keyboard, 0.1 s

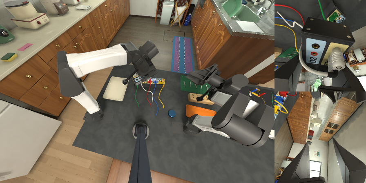R 304 402 360, -73 -4 68, -29 -89 -36, 60. L 35 455 404, 36 84 42, -44 -24 86, 65. Camera 631, 0 85 53, 100 0 0

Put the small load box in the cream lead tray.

R> r1 L> a24 f8 w4 k2 q5 x5
